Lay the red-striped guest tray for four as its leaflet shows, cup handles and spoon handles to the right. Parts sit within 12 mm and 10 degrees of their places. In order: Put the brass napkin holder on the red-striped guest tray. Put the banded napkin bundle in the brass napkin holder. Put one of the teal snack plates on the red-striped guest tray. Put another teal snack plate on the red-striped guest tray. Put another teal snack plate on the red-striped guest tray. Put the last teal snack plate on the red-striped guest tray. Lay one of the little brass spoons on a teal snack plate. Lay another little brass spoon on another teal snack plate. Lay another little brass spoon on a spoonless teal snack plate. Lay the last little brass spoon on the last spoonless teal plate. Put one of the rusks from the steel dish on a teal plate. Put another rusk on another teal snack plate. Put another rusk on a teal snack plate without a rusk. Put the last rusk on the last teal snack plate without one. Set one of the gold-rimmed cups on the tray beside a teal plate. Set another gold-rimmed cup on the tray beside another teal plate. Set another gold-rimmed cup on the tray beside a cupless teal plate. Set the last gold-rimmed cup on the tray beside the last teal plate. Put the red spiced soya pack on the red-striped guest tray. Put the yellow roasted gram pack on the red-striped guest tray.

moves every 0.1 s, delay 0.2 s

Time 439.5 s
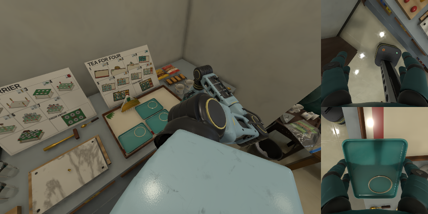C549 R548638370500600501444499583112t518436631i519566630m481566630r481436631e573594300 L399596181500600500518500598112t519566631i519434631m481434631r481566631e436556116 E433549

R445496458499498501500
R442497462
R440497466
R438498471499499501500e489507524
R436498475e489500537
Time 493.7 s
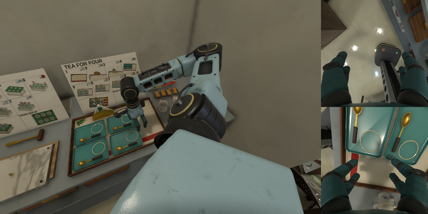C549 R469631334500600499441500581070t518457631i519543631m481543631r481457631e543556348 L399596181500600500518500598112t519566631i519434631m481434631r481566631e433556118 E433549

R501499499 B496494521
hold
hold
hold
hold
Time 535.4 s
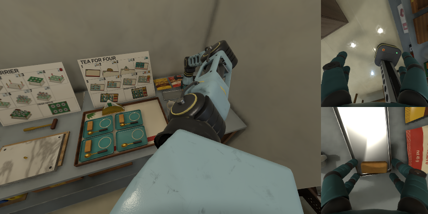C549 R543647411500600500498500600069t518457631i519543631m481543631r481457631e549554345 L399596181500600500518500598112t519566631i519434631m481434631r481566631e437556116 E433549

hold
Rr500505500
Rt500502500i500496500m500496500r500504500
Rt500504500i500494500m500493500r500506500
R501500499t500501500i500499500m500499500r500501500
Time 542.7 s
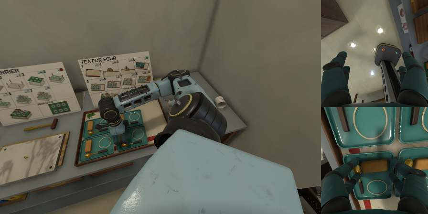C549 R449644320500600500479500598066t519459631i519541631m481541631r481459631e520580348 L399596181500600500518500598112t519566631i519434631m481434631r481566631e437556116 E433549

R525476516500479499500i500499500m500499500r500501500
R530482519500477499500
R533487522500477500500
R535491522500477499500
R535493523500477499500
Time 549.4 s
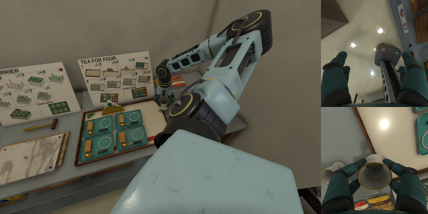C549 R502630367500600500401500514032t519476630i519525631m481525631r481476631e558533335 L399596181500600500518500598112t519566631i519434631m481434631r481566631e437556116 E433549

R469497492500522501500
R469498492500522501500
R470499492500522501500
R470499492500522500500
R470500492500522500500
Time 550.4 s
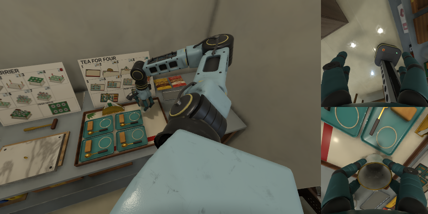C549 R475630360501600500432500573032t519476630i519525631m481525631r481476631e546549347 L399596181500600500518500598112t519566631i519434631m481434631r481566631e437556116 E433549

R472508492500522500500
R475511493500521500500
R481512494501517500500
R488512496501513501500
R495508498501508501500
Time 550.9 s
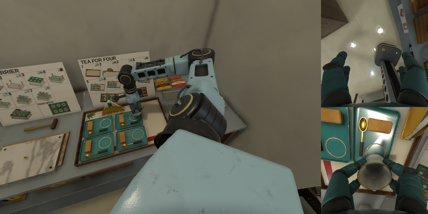C549 R462633357501600500461501592032t519476630i519525631m481525631r481476631e536561350 L399596181500600500518500598112t519566631i519434631m481434631r481566631e437556116 E433549

hold
R501500499
hold
hold
R501506499500498500500
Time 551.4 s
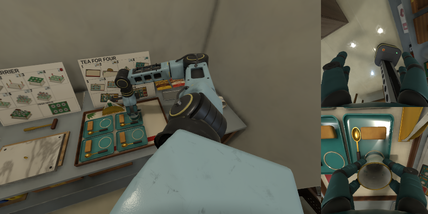C549 R458636356500600501473499596032t519476630i519525631m481525631r481476631e533565350 L399596181500600500518500598112t519566631i519434631m481434631r481566631e437556116 E433549

R501512499500497500500
R501514499500497500500
R501511500
R501506500500499500500
R501503499t499506499i501489497m501489497r501510497
Rt500502499i500496499m500496499r500504499
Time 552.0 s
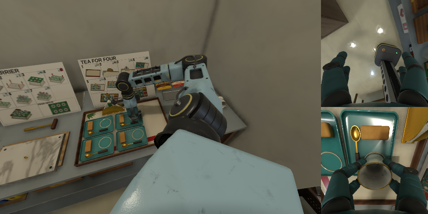C549 R458641356500600500470500595032t519476630i519525631m481525631r481476631e532566350 L399596181500600500518500598112t519566631i519434631m481434631r481566631e437556116 E433549

Rt500499500i500501500m500501500r500499500
Rt500497500i500503500m500503500r500497500
Rt500495500i500505500m500505500r500495500
Rt500485500i500515500m500515500r500485500
Rr500487500
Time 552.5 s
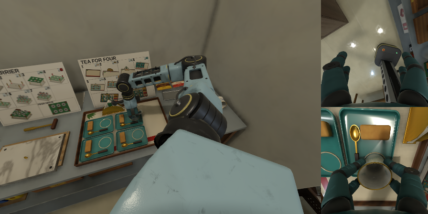C549 R458641356500600500469500595037t519474631i519527631m481528631r481473631e532567350 L399596181500600500518500598112t519566631i519434631m481434631r481566631e437556116 E433549

Rt500491500i500509500m500509500r500491500
Rm500503500
hold
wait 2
R500486500
R502473500
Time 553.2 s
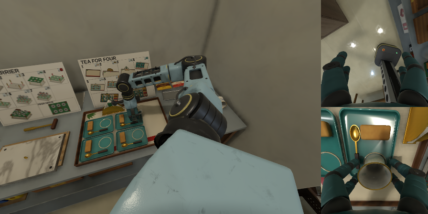C549 R458641356500600500469500595063t519460631i519539631m481540631r481461631e532567350 L399596181500600500518500598112t519566631i519434631m481434631r481566631e437556116 E433549

R510463502
R522463505500501500500
R539471509
R553482512
R562491514499501500500
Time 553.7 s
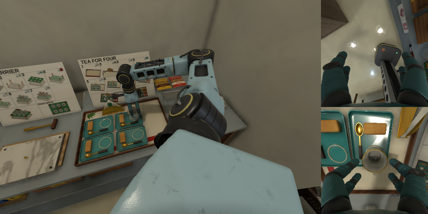C549 R463629357500600501470499595063t519460631i519539631m481540631r481461631e536561350 L399596181500600500518500598112t519566631i519434631m481434631r481566631e437556116 E433549

R564495515499502500500e537453474
R565497514
R565498514
R565499514500501499500
R565500515
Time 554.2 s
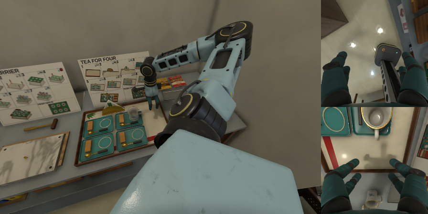C549 R489626363499600500471500596063t519460631i519539631m481540631r481461631e553539341 L399596181500600500518500598112t519566631i519434631m481434631r481566631e437556116 E433549

R564501515500502499500
R564502514
R563503513
R560505513500501500500
R550508511
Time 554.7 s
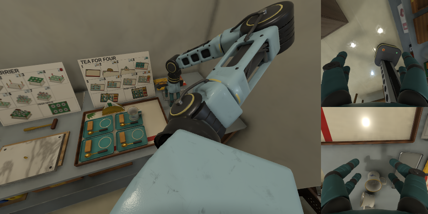C549 R518626370500600500473500596063t519460631i519539631m481540631r481461631e563528328 L399596181500600500518500598112t519566631i519434631m481434631r481566631e437556116 E433549

R537510508
R522508504500501499500
hold
hold
hold
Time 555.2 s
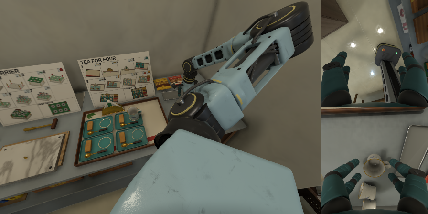C549 R535630374499600500474500597063t519460631i519539631m481540631r481461631e567528323 L399596181500600500518500598112t519566631i519434631m481434631r481566631e436556116 E433549

hold
R506507501
R511515502
R511523502
R507526501
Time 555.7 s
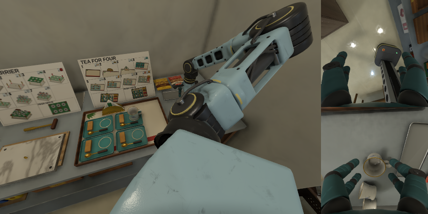C549 R537631375500600500474500597063t519460631i519539631m481540631r481461631e567528323 L399596181500600500518500598112t519566631i519434631m481434631r481566631e437556116 E433549

R503526500
R501523500
R500514500
R500506499
hold
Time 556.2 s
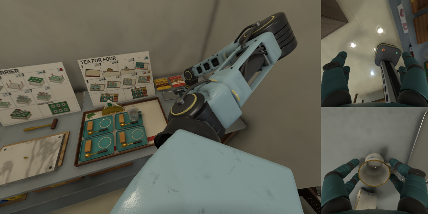C549 R539642375500600500474500597063t519460631i519539631m481540631r481461631e566533328 L399596181500600500518500598112t519566631i519434631m481434631r481566631e437556116 E433549

Rt500506500i500494500m500494500r500506500
Rt500512500i500488500m500488500r500512500
Rt500512500i500488500m500488500r500512500
Rt500512500i500488500m500488500r500512500
Rt500512500i500488500m500488500r500512500
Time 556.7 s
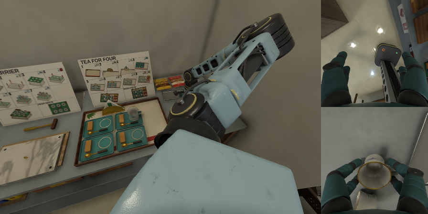C549 R539643375500600500474500597048t519468631i519533631m481533631r481467631e565534329 L399596181500600500518500598112t519566631i519434631m481434631r481566631e437556116 E433549

Rt500508500i500492500r500508500
Rt500501499i500495498m500495498r500505498
Rt499505497i500489496m500489496r500510496
Rt499508497i500485495m500485495r500514495
Ri500486496m500487496
Rt500508498i500487496
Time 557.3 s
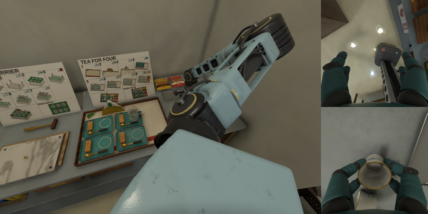C549 R539643375500600500474500597034t519475631i519525631m481526631r481475631e565534329 L399596181500600500518500598112t519566631i519434631m481434631r481566631e437556116 E433549

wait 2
R500490499500501500500
R497481498500503500500
R485477495500507500500
R472478492500512500500e499492497
R459481489500516500500
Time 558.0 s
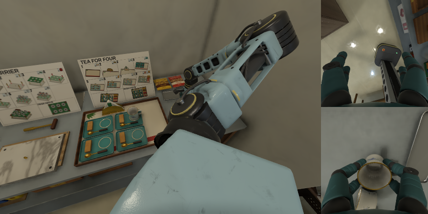C549 R538639375500600500477500597033t519476630i519525631m481525631r481475631e565532327 L399596181500600500518500598112t519566631i519434631m481434631r481566631e437556116 E433549

R451482488500519500500
R447484487500520500500
R446484486500520500500
R446484486500520501500
R447484486500521501500
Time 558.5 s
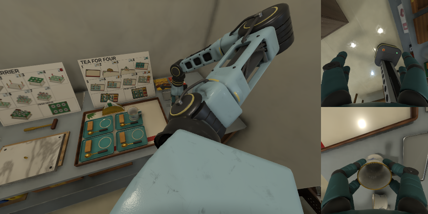C549 R519631370501600500503500600033t519476630i519525631m481525631r481475631e563529329 L399596181500600500518500598112t519566631i519434631m481434631r481566631e437556116 E433549

R449484487500520501500
R452485487500519501500
R460486489500516501500
R469489491500512500500
R482493495500507500500
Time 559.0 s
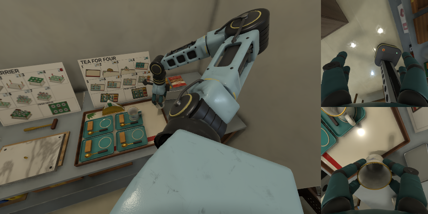C549 R496625364501600500533500595033t519476630i519525631m481525631r481475631e557532335 L399596181500600500518500598112t519566631i519434631m481434631r481566631e437556116 E433549

hold
R499499499500501501500
hold
hold
hold
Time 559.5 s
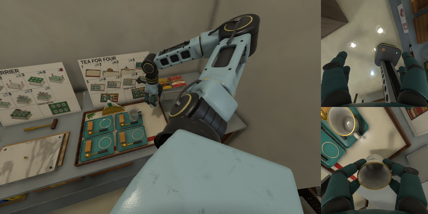C549 R489623363501600500541500591033t519476630i519525631m481525631r481475631e554535339 L399596181500600500518500598112t519566631i519434631m481434631r481566631e437556116 E433549

B502506498
B506517493
B510529488
B514540483
B517549480
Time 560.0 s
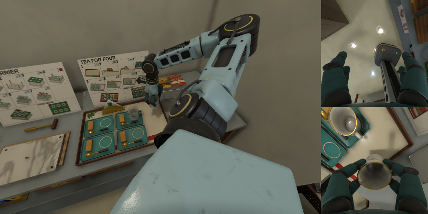C549 R488623362500600499541501591033t519476630i519525631m481525631r481475631e553535338 L398595180500600500518500598112t519566631i519434631m481434631r481566631e437556115 E433549

B520555477
B521559475
B521560475
B521558476
B520554477
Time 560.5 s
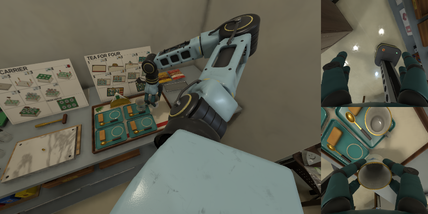C549 R489623363500600500541500591033t519476630i519525631m481525631r481475631e555535342 L399596181500600500518500598112t519566631i519434631m481434631r481566631e440556118 E433549

B517548480
B513539484
B510529488
B506517493
hold
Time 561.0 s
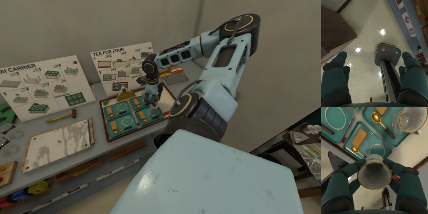C548 R490622363501600500541499591033t519476630i519525631m481525631r481475631e556535341 L399596181501600501518499598112t519566631i519434631m481434631r481566631e440556118 E433549

hold
hold
hold
hold
R487501501500504500500
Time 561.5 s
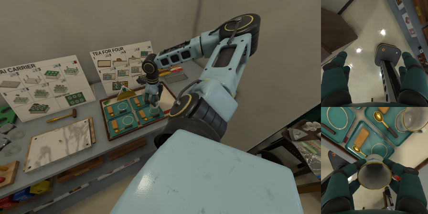C549 R489623363500600500541500591033t519476630i519525631m481525631r481475631e553535338 L399596181500600500518500598112t519566631i519434631m481434631r481566631e436556115 E433549

R475505506500509500500
R460510511500515500500
R450512514501518500500
R443513515501521500500
R440513515501522501500
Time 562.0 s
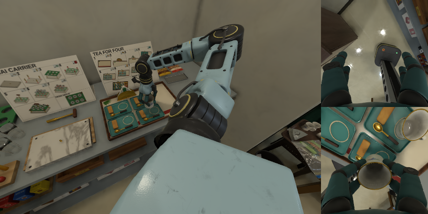C549 R479625366501600499551500586033t519476630i519525631m481525631r481475631e549542344 L399596181500600500518500598112t519566631i519434631m481434631r481566631e437556116 E433549

R439512515501522501500
R439512515501522501500
R440512514502521500500
R443512513502520500500e437532494
R453512510502517500500
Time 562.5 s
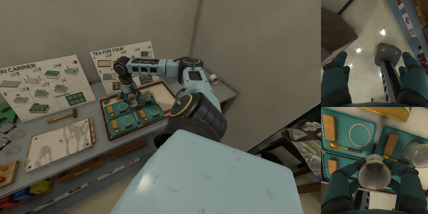C549 R453631373500600498577501564033t519476630i519525631m481525631r481475631e528569351 L399596181500600500518500598112t519566631i519434631m481434631r481566631e437555116 E433549

R465511508502514501500
R480507504
R492502502502504501500
hold
hold
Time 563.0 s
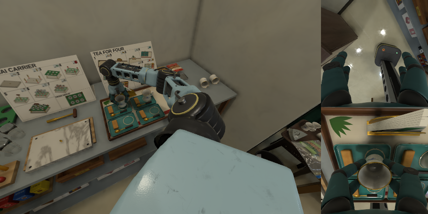C549 R436636377501600499589500546033t519476630i519525631m481525631r481475631e507579348 L399596181500600500518500598112t519566631i519434631m481434631r481566631e438555116 E433549

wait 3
R501499500
hold
hold
R501499500
hold
hold
R501506500500499500500
